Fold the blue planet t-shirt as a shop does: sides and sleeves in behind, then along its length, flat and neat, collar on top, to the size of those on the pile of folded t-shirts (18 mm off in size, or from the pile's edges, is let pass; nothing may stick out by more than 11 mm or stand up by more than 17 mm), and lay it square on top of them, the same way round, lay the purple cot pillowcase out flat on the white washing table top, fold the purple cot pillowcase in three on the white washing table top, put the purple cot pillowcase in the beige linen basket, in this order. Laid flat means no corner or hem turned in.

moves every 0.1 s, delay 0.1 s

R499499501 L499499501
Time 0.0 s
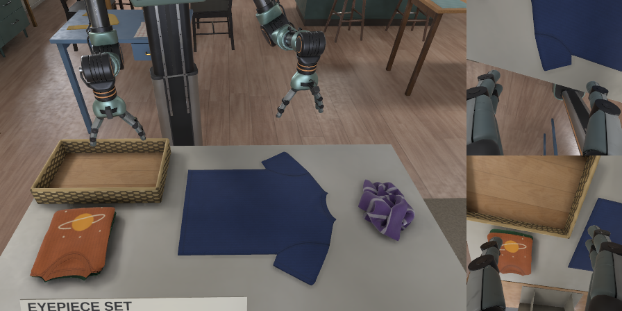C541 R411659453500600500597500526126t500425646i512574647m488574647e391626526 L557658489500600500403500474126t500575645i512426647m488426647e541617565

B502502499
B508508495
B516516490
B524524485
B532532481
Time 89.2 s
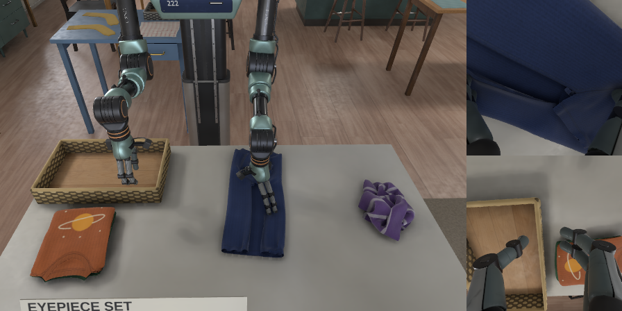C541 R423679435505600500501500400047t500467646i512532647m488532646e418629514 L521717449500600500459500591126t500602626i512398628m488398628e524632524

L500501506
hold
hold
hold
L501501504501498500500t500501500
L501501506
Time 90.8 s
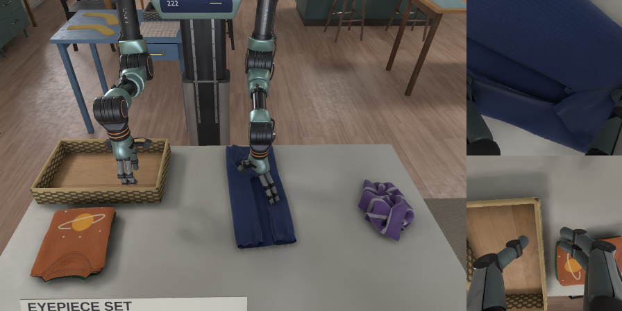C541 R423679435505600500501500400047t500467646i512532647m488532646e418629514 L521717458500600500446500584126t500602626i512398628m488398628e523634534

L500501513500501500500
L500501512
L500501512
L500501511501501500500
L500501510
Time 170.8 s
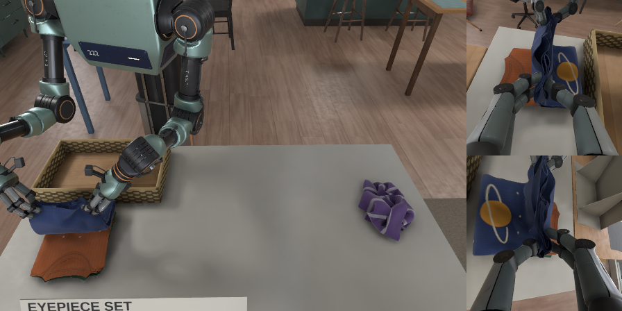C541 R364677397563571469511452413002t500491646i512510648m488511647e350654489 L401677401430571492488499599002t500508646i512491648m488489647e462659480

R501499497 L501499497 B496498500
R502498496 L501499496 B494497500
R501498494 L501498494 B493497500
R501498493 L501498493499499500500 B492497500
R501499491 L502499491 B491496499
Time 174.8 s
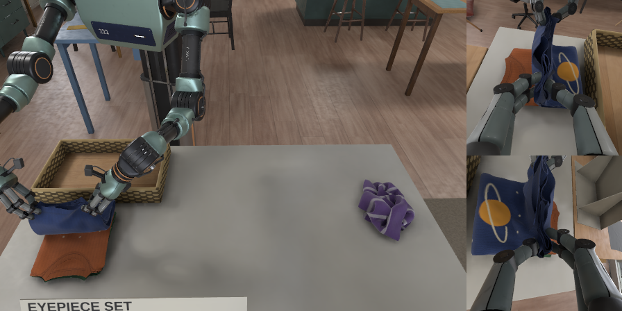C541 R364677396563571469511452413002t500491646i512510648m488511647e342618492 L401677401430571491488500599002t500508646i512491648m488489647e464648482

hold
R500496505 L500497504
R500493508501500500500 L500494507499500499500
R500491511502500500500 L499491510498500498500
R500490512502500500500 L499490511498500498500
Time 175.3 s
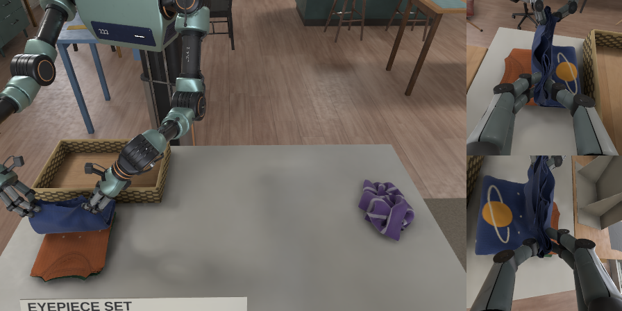C541 R364676397563571469511452413002t500491646i512510648m488511647e343621493 L401676402430571491488500599002t500508646i512491648m488489647e464648483

R500490512502500500500 L499490511498500498500
R499489512502499500500 L499490511498500498500
R499488513503499500500 L499489512497500498500
R499489514503500500500 L499488513497500498500
R499488514503500500500 L499488514498500498500
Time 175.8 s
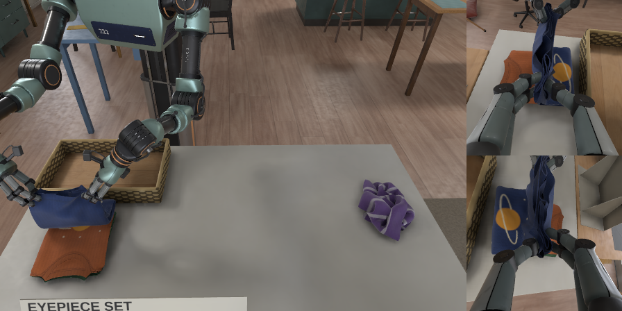C541 R363671403563573473512457411002t500491646i512510648m488511647e344627497 L400671408433573487488506599002t500508646i512491648m488489647e463651488

R499487515503500500500 L498487514498500498500
R499486514503499499500 L498487514497500498500
R499487515 L499487515497500498500
R499485515 L499486516497500499500
R499485516501500500500 L499485516497500501500
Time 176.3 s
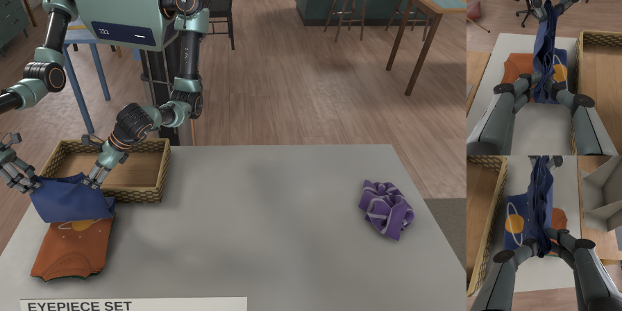C541 R363665410564573476512460409002t500491646i512509648m488511647e345632501 L400665415436575484488511599002t500508646i512490648m488489647e460653493

R499484516 L499484516497500501500
R499484517 L499484517497501501500
R499485516500499499500 L499485516497501501500
R499486516 L499486516497500502500
R499487514 L499488515497500502500
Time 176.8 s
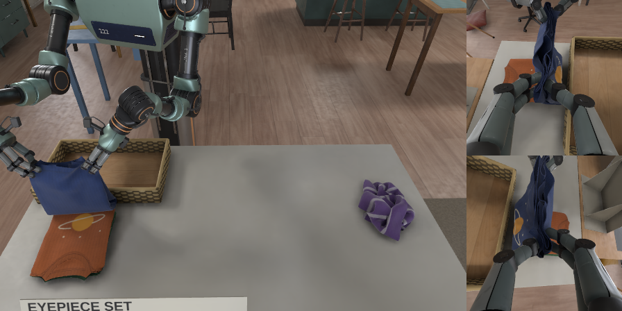C541 R362657418564573477512461409002t500491646i512509648m488511647e345637505 L399657422434573480488516598002t500508646i512490648m488489647e458655499

R500489514 L499489514
R500492513 L499492513498501501500
R500495512 L499495511
R499496511501499499500 L500496511499500501500
R499496510 L500496510499500501500
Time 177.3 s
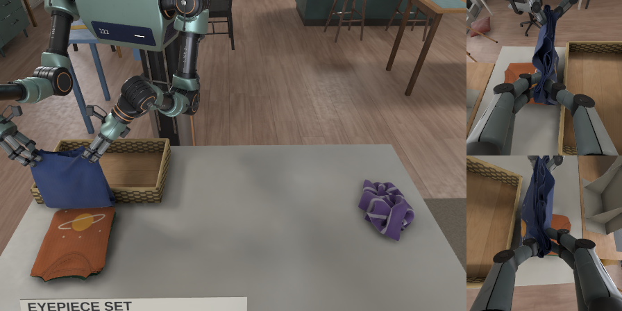C541 R362653424564573477512461409002t500491646i512509648m488511647e345640509 L399653428433570478488519597002t500508646i512490648m488489647e456656505

R499496509 L500497509
R500497509 L500498509499501501500
R501497508501500500500 L500497508
R501498507 L500497507499500501500
R500498506 L500498506
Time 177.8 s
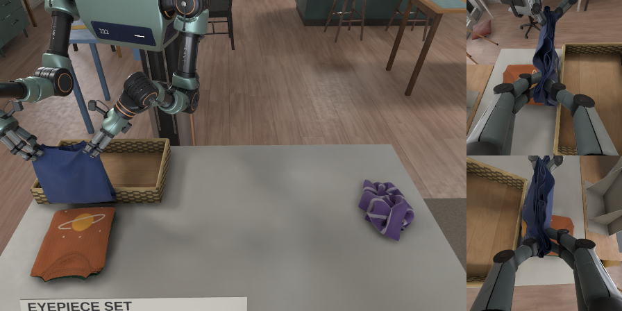C541 R362652428565573478512462408002t500491646i512509648m488511647e345641511 L399652432431569477488520597001t500508646i512490648m488489647e456657509

R500498506 L500499506500500501500
R500498505 L500499506
R500499504 L500499505
R500499503 L500498503499500500500
hold
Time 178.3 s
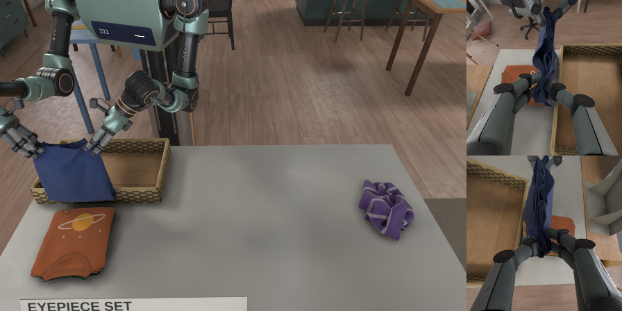C541 R361652430565573478512462408002t500491646i512509648m488511647e345642512 L398652435431568477488520597001t500508646i512490648m488489647e455657512

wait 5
R501500501 L501500501
R502501501 L502501501
R502501501 L502502501
R502501501 L502502501
R502502501 L502502501
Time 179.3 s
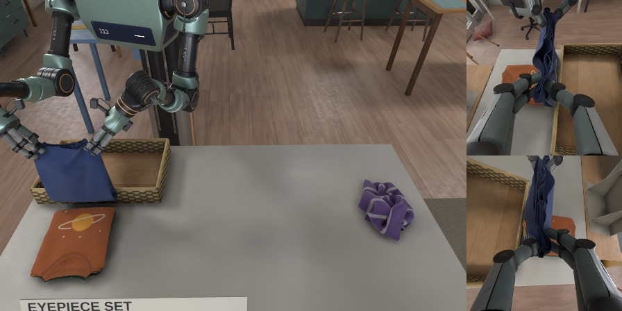C541 R362652430565573479512462408002t500491646i512509648m488511647e345643512 L399653435431568476488521597001t500508646i512490648m488489647e455658512

R502502501 L502502501
R502502501 L502502501
R502502500 L502502500500500499500
R502503500 L501503500
R501502500 L501503499
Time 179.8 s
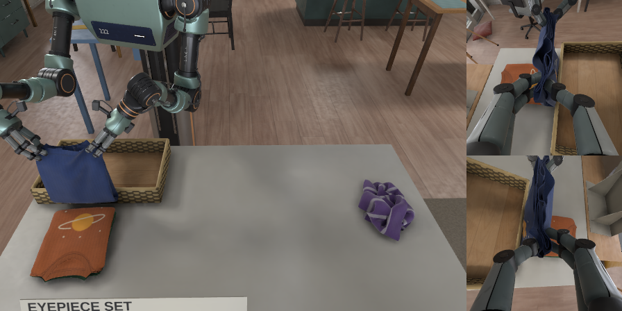C541 R363654430565573479512462408002t500491646i512509648m488511647e346643513 L400654434431569476488521597001t500508646i512490648m488489647e457658512

R501503500 L501503500
R501503499 L501502499
R501503498 L501503499501500499500
R500502498 L501503498
R500502497 L501503497
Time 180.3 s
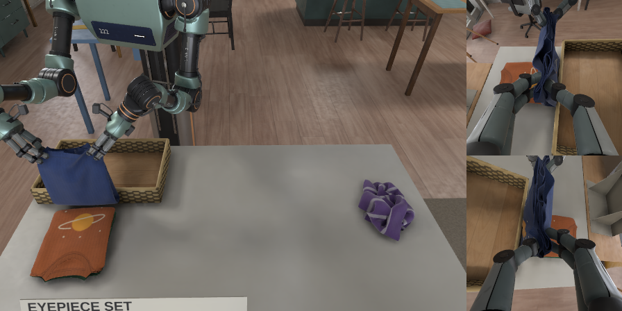C541 R363656429565573479512462408002t500491646i512509648m488511647e346643513 L400656433432569477488521597001t500508646i512490648m488489647e458658512

R500502496 L501503496501499500500
R501503495 L501503495
R501504495 L500503494501500500500
R501504494 L500503493501500500500
R500504493 L500503493501500499500
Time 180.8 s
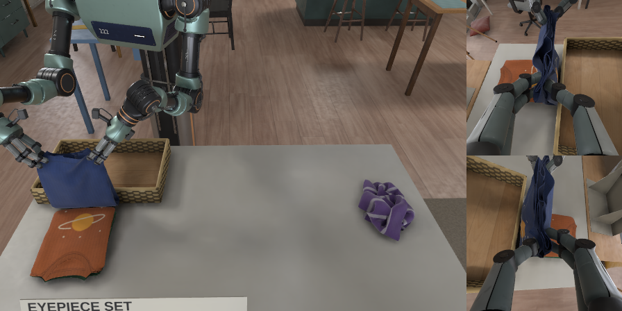C541 R363658426565573479512462408002t500491646i512509648m488511647e346642511 L400658431432570478487519597001t500508646i512490648m488489647e459658510

R500504492500501501500 L501505492502500499500
R501506491499501501500 L501506490503500499500
R501507489 L501507488503500499500
R501508486 L501508487503500499500
R501508485 L501509485503500500500
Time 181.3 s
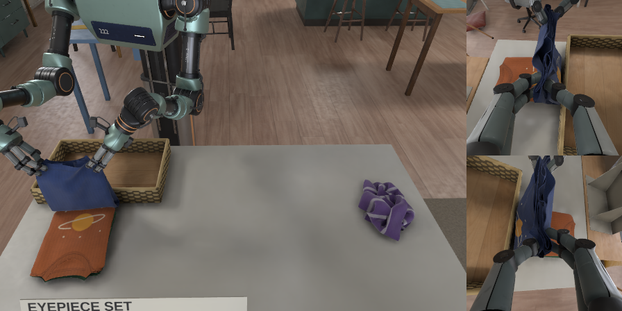C541 R363662421564573478512462408002t500491646i512509648m488511647e347640509 L400662426433572481488515598002t500508646i512490648m488489647e460657504

R501510485499500501500 L501509484503499500500
R500509485 L501509485503499499500
R500510486499501501500 L501510486
R500509487498501500500 L501510486502500500500
R501510487497501500500 L500510486502500501500
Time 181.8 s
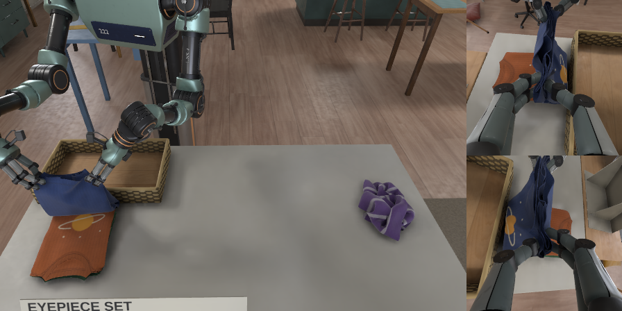C541 R364666414564574478512461409002t500491646i512509648m488511647e346635503 L401666418434574484487510599002t500508646i512490648m488489647e462654497

R501509487496500500500 L500509486502500502500
R501510487496500500500 L501510487502500502500
R500509488497501501500 L502509488502500502500
R500510489497501501500 L501510488502500502500
R500509489497501500500 L500509488502500502500
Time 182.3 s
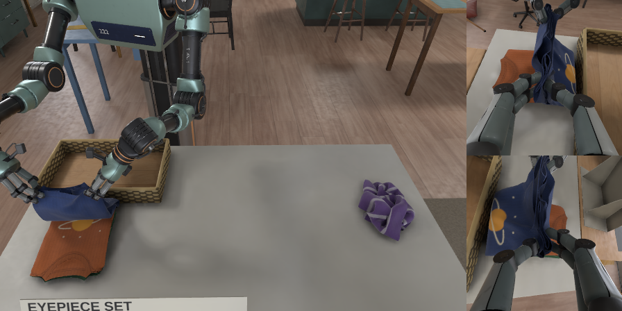C541 R364673406564572473512457411002t500491646i512510648m488511647e345630499 L401673410432573488487505599002t500508646i512490648m488489647e463652491

R500509490497500500500 L501509489
R500508490497500500500 L501508490501500501500
R501507491 L501508491502500501500
R501507492498501500500 L501507492
R500506494 L500506493501500501500
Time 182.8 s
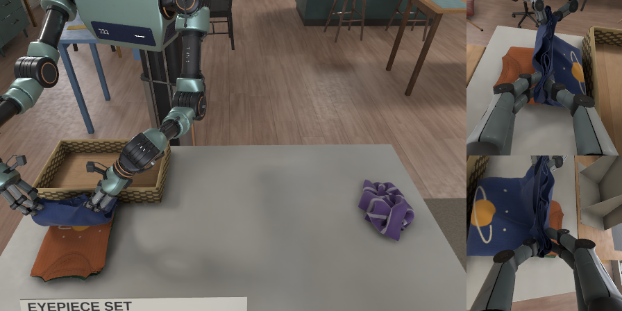C541 R364678399564571470511453412002t500491646i512510648m488511647e343623494 L401678404430571490488501599002t500508646i512490648m488489647e464649485

R500503498 L500504496
R500499500499500500500
hold
hold
hold
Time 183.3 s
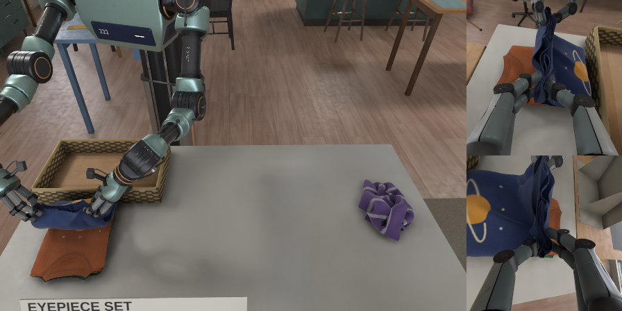C541 R364680397564571469511452413002t500491646i512510648m488511647e342618491 L401680401430571491488500599002t500508646i512490648m488489647e464648483

hold
R500498504
R500497505
hold
hold
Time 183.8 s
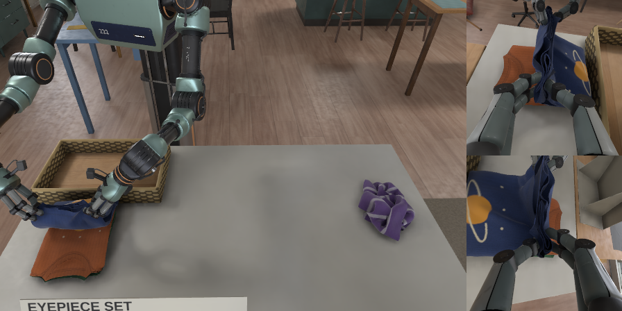C541 R364680397563571469511452413002t500491646i512510648m488511647e343620492 L401680401430571491488500599002t500508646i512490648m488489647e464648483

hold
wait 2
R500498503 L500499502
R500498505 L499499504 B502501500
R499499508 L498499507 B504503500
R498499511 L497499509 B507505500
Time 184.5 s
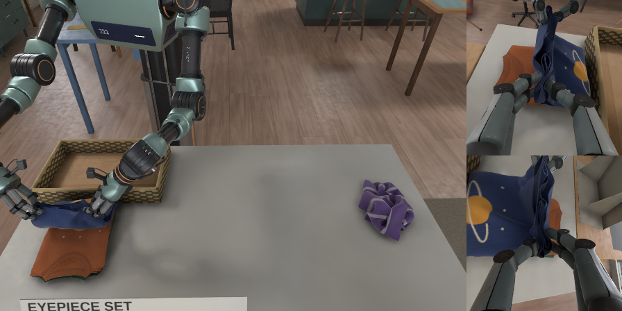C541 R364679398563571469511452413002t500491646i512510648m488511647e343621493 L401680402430571491488500599002t500508646i512490648m488489647e464648483

R497499512 L497499510 B509506500
R497499513 L497499513 B511507500
R496499515 L496499515 B512508500
R495499517 L496499516 B513509500
R496498516 L496499516 B513509500
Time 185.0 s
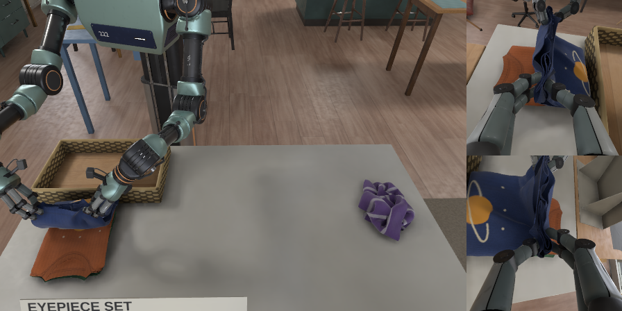C541 R364679398563571468511452413002t500491646i512510648m488511647e345630494 L401680402430571491488500599002t500508646i512490648m488489647e465651483

R496499516 L496499515 B513509500
R496499515 L495499515 B512509500
R496499514 L496499513 B511508500
R497498513 L496499513 B510506500
R498499511 L497498511 B508505500
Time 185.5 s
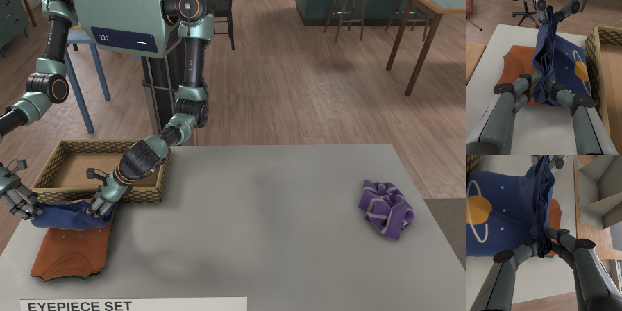C541 R364679398563571468511452413002t500491646i512510648m488511647e348638494 L401680401430571491487500599002t500508646i512490648m488489647e466654482

R498499507 L498499508 B505504500
R499499505 L499499505 B503503500
R500498504
R500498504 L500498504 B502500500
R500499506 L500499505 B503501500
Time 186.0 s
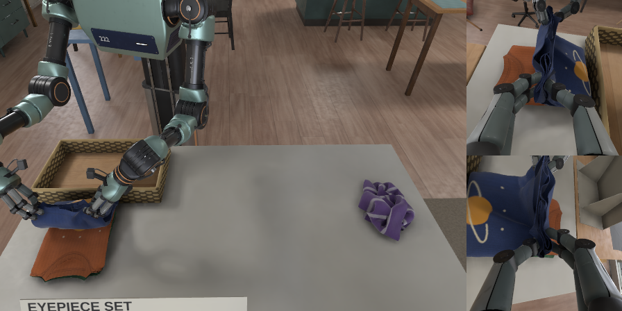C541 R364679398563571469511452413002t500491646i512510648m488511647e349640493 L401680402430571491488500599002t500508646i512490648m488489647e466655481

R500499507 L500499507 B506501500
R500500508 L500500508 B507502500
R501499510 L500500510 B510503500
R500499513 L500499512 B511504500
R500499514 L501499515 B513504500
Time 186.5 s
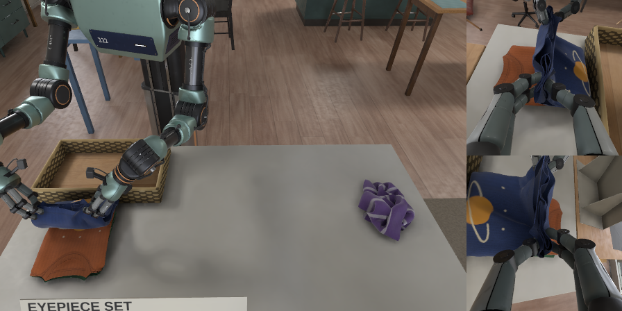C541 R364679398563571468511451413002t500491646i512510648m488511647e349643493 L401680402430571491488500599002t500508646i512490648m488489647e466656481

R500499515 L500499516 B513504501
R500499517 L499499517 B515505500
R500499518 L500499517 B515505500
R500499518 L500499518 B516505500
R500499517 L500499517 B516505501
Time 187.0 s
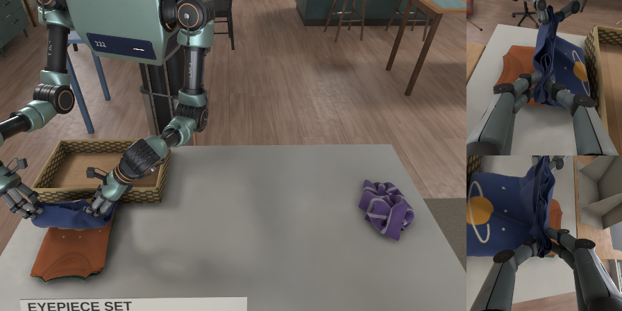C541 R364679399563571468511451413002t500491646i512510648m488511647e350648493 L401680402430571491487500599002t500508646i512490648m488489647e465657481

R500499518 L500499518 B516505500
R500499518 L500499518 B516505500
R500499517 L500499517 B515505500
R500499516 L500499516 B514505500
R500499515 L500499515 B513504500
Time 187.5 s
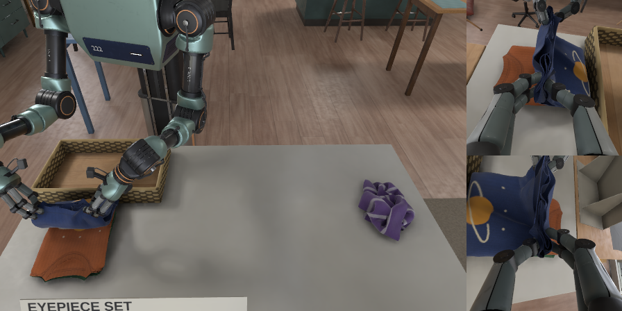C541 R364679398563571468511451413002t500491646i512510648m488511647e351652492 L401680402430571491487500599002t500508646i512490648m488489647e464659481

R501499514 L500499514 B513504500
R500499512 L500499512 B511503500
R500499510 L500499510 B509503500
R500499508 L500499508 B507502500
R501499507 L500499507 B505502500
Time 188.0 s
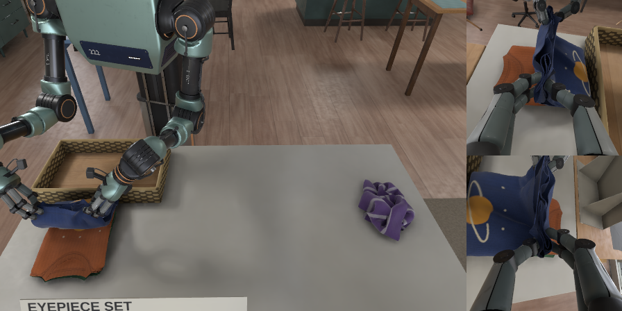C541 R364679398563571469511452413002t500491646i512510648m488511647e350654491 L401680402430571491487500599002t500508646i512490648m488489647e462659481

R501499505 L501499505
B501500500
hold
hold
hold
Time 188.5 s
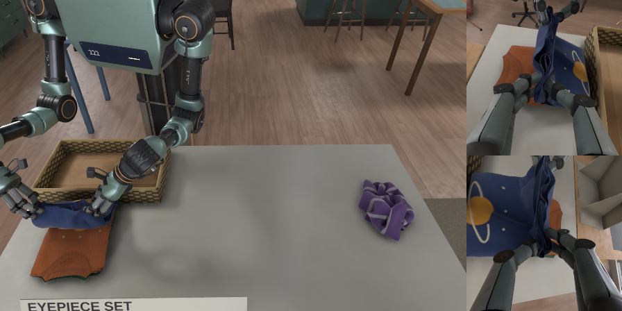C541 R364679398563571469511452413002t500491646i512510648m488511647e351655491 L401680402430571491487500599002t500508646i512490648m488489647e462659482

hold
hold
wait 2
R501501499501500500500 L501501499501500500500
R501502496502500501500 L501502497501500499500
R501503494503500501500 L501504494502500498500
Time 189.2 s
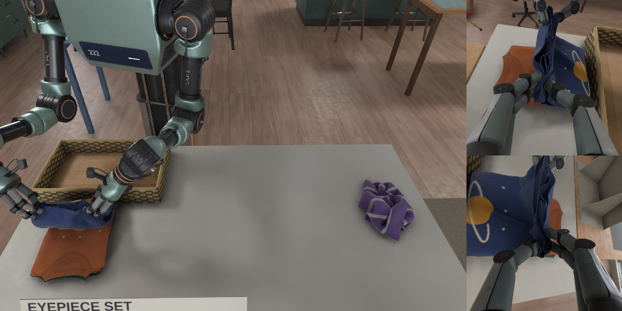C541 R364680398563571469511452413002t500491646i512510648m488511647e351654491 L401680402430571491488500599002t500508646i512490648m488489647e462659481

R502504493504500501500 L501504494502500498500
R502505493504500501500 L502505494503500498500
R501505492504501501500 L502505494503500499500
R501506492504501501500 L502505492503500498500
R501505492505500501500 L501506492503500498500
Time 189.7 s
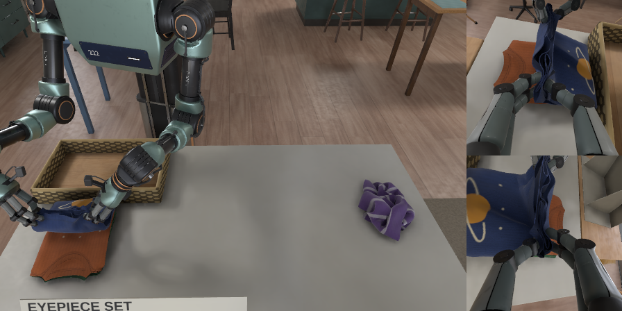C541 R364683394562574474511458410002t500491646i512510648m488511647e352652485 L401683398432573495488496599002t500508646i512490648m488489647e463659476

R501506492505500501500 L501506492503500498500
R501507491505500501500 L501507492503500498500
R502507491505501502500 L501507492503501497500
R502507491506501502500 L502507492504501497500
R501507491506501502500 L502507492504500497500
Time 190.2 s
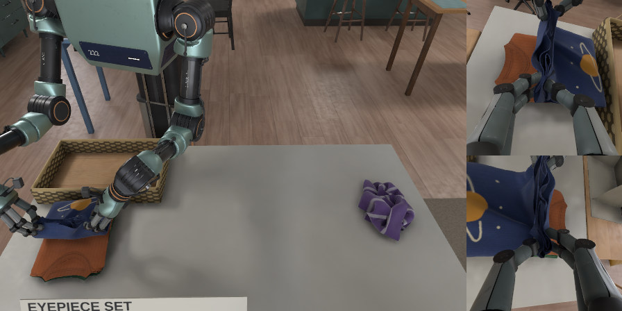C541 R365687390561577480512467406002t500491646i512510648m488511647e352648478 L402687394435576499488491599002t500508646i512490648m488489647e463658469

R501507492505500501500 L502507492504500498500
R501507492505500501500 L501507492504500498500
R501507492505500501500 L501507492504501498500
R501507492505500502500 L501508493503501498500
R501507493504501502500 L501507493503501498500
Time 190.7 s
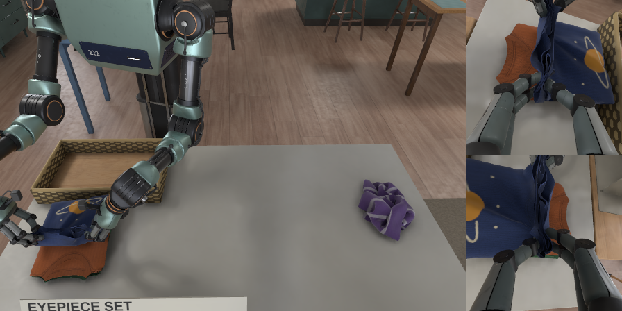C541 R366691385559580488512477403002t500491646i512510648m488511647e351643469 L403691390438579506488484598002t500508646i512491648m488489647e463656461

R501507494504501501500 L501507493503500498500
R501507494504500501500 L501506493503500498500
R501506494504500501500 L501507494503501498500
R501505494503501501500 L500506494503501498500
R501505495503501501500 L500506495503500498500
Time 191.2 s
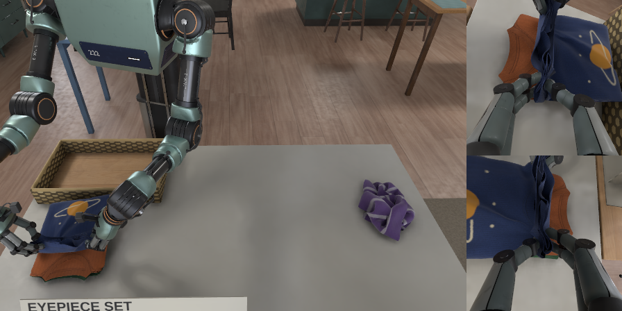C541 R366695381558582494512485402002t500491646i512510648m488511647e350636462 L403695386441580511489479597002t500508646i512491648m488489647e462654455

R501505496503500501500 L500505495503500498500
R501505497503500501500 L501505496
R500505497503500501500 L501504496502501499500
R500504497503501501500 L501504497502501499500
R500502498 L500503497502500499500
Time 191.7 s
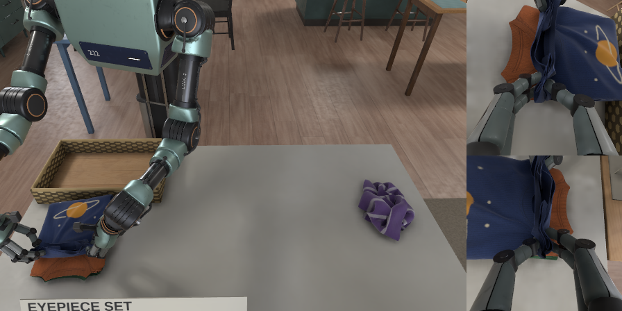C541 R366699379557582499512491401002t500491646i512510648m488511647e349628455 L403698383444581515489474596002t500508646i512491648m488489647e461652450

R500501501501500501500 L500502499501500499500
hold
L500499501
R501499502
hold
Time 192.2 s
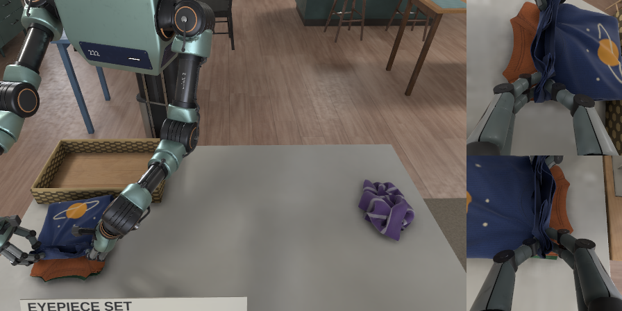C541 R366699378556583501512493401002t500491646i512510648m488511647e348622451 L403699382445582517489473596002t500508646i512490648m488489647e460651448

hold
hold
R500499502499501500500 L500499499499500499500
R500500502498501500500 L500500498498501499500
R500500502 L500500498
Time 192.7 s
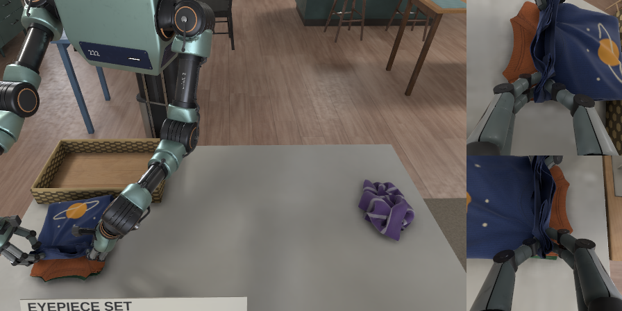C541 R366699378556583500511493401002t500491646i512510648m488511647e348623451 L403699382445582517489473596002t500508646i512490648m488489647e460651448

R501500501498500500500 L501500498498501499500
R501499501498501500500 L501500497497501499500
R501500501498501499500 L501500497497501499500
R500500501498501499500 L500500498
R500500500498501500500 L500499499498500500500
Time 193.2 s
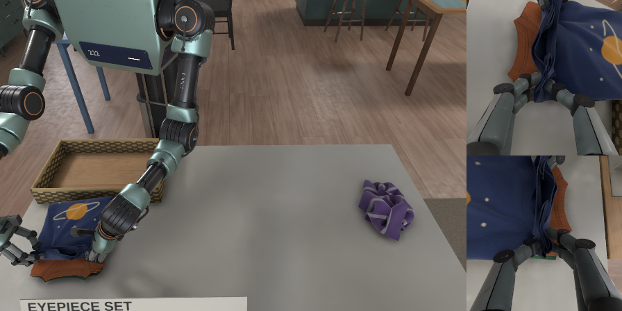C541 R366700378556583497510490401002t500491646i512510648m488511647e349627454 L403700380446583514491477597002t500508646i512490648m488489647e460651448

L501500499498501500500
hold
R501500501499500500500
hold
hold
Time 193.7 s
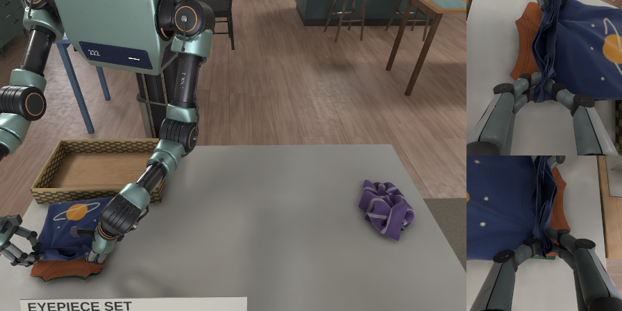C541 R366700377556582495509488401002t500491646i512510648m488511647e349628455 L403700379447584513492479597002t500508646i512490648m488489647e460651448

R500499502 L500499500
hold
hold
hold
R501499500499500500500t500513493i500488495m500490496 L500500500498500499500t500486493i500513494m500511495
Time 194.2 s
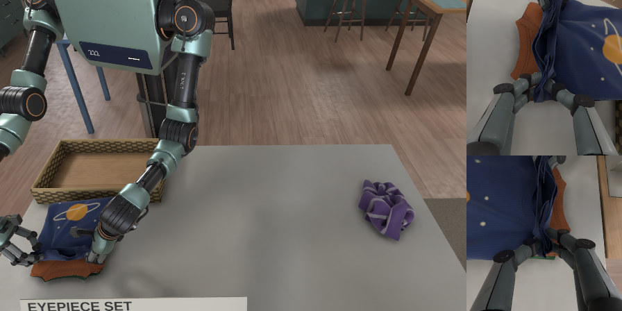C541 R366700377556582495509488401002t500491646i512510648m488511647e349629455 L403700379447584513491479597002t500508646i512490648m488489647e460651447

R501499498498500500500t500502497i500498497m500499498 L500499499495500499500t500498497i500502497m500501498
R501499498497500500500t500486499i500512499m500512500 L501499498494500499500t500514499i500488499m500489499
R501498498497500500500t500479500i500519499m500518500 L501499497494500500500t500521500i500481499m500483500
R501498498497500500500t500478500i500520499m500519500 L501499497495500500500t500522500i500480500m500482500
R501497498496500499500t500482500i500512500m500511500 L500498498495500500500t500513500i500488500m500489500
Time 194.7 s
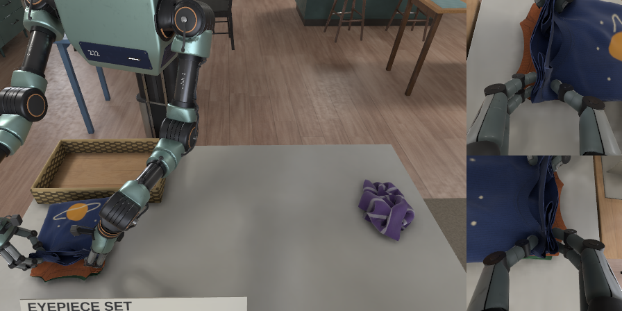C541 R366700376557582492509484402027t500478645i512522647m488523647e349629456 L404700378448585507491487599027t500523646i512478647m488478647e459652450

R501498499496500499500t500487500i500505500m500504500 L500498498494500499500t500504500m500496500
R500498500497500500500 L500498499494500499500i500499500
R500498500497500500500 L500498498494500499500
R501498499497500500500t500497500i500499500 L501498498495500500500
R500498498497500500500t500499500 L501498498495500500500
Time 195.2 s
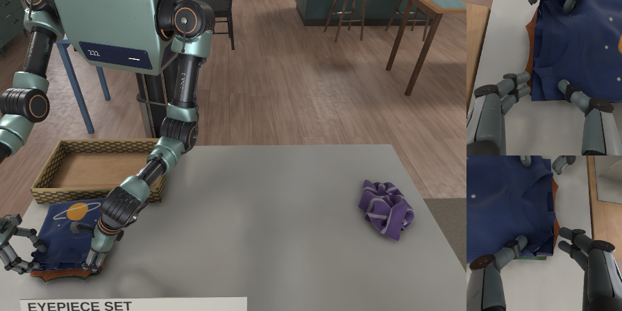C541 R366699374557581487509478403048t500465645i512530646m488530646e349631457 L404699376449586498491497600042t500530646i512470647m488471647e459653452

R501498498497500500500t500500501 L500498498494500500500
R500498498496500499500t500502501 L500498498494500499500
R501497498496500499500t500503501 L500498498494500499500
R500497499497500500500t500505500 L500498498495500500500
R501498500497500500500t500505500 L500497499495500500500
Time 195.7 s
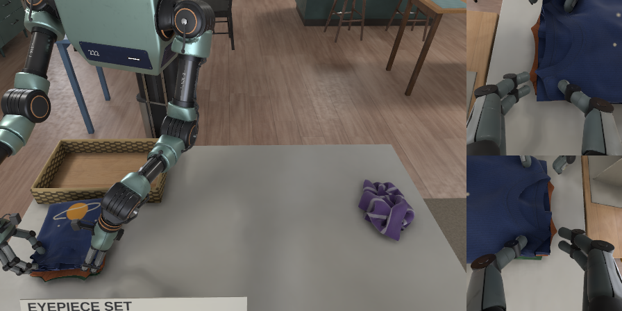C541 R366698372558580483509473404047t500465646i512529646m488530646e349632458 L404699374449586490491506599042t500530646i512470647m488471647e459654455

R501498500497500500500t500504500 L501497500495500499500
R501498501497500500500t500503500 L501497501494499499500
Rt500503500 L500498502
hold
R500498501499500500500
